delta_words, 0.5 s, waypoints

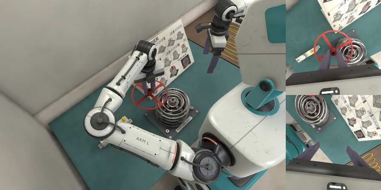R 263 634 600, -1 100 0, 5 0 100, 116. L -27 684 474, -1 100 1, 95 0 32, 24. Base. Camera 895, -7 83 55, 100 8 0

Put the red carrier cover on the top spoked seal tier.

R right 2 up 1 away 3 tipaway 0 L right 105 up 5 near 18 tipaway 0 close 24 B500500500
